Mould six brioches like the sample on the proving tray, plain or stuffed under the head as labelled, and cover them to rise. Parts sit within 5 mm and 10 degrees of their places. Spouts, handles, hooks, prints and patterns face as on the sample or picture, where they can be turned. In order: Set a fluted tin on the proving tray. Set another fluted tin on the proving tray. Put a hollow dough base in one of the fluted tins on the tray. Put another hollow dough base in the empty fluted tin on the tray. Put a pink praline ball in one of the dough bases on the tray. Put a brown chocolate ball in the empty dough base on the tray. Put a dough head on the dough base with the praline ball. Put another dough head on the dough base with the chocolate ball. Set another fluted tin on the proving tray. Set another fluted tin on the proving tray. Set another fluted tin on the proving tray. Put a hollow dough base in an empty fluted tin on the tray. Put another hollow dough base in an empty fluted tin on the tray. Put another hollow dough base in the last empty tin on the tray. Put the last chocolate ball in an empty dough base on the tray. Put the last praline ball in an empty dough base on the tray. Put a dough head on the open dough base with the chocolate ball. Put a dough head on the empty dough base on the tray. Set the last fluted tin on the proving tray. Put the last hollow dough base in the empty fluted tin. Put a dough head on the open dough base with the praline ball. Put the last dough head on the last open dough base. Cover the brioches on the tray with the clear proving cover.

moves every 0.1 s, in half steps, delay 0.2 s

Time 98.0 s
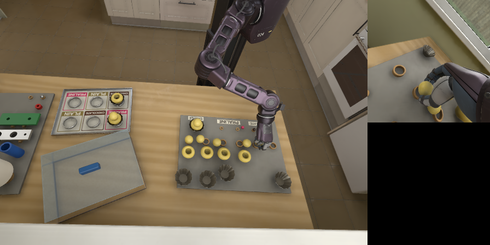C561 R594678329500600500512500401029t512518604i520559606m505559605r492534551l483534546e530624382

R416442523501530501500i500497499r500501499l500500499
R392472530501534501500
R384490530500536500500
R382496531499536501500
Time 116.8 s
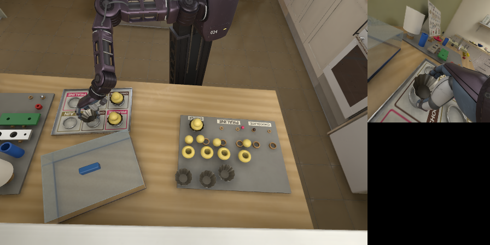C561 R411683354498596472401494488051t512508605i520574605m505569605r492535548l482534544e436611431

hold
R506498497
hold
R506498497t502507500
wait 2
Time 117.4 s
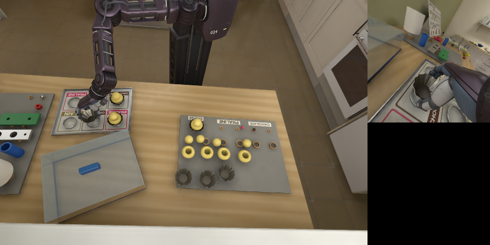C561 R411682354498596472401494488051t512508605i520574605m505569605r492535548l482534544e436611430

R501516501
R500530500
R500534500
R500526500500500500500
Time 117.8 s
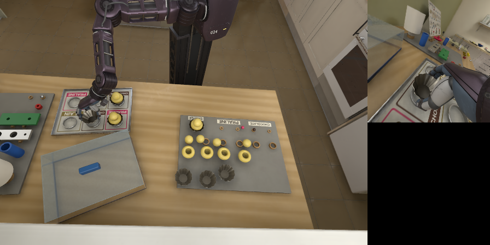C561 R411685354498596472401495488051t514508605i520575605m505569605r492535548l482534544e437612429

R501514501
hold
hold
R503500500t499507500
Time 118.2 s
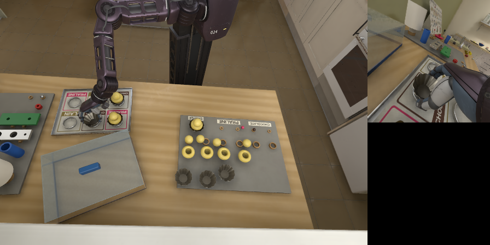C561 R411689354498596472401495488051t514508605i520575605m505570605r492535548l482534544e437613427

hold
hold
Rt500505500i500497501m500498500
Rt500502500i500499500m500499500
Rt500499500i500501500m500501500
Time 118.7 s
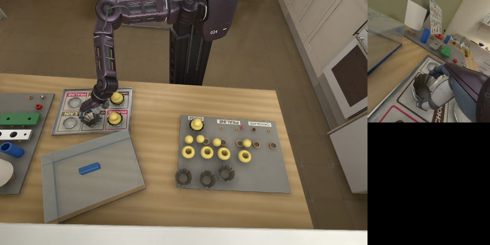C561 R411689354498596472401495488052t513508605i520575605m505570605r492535548l482534544e437613427

Rt500497500i500503500m500503500
Rt501495500i500505500m500505500
Rt501485500i500513499m500517500r500500502l500500502
Rt500487499i500509499m500514500r500499503l500500503
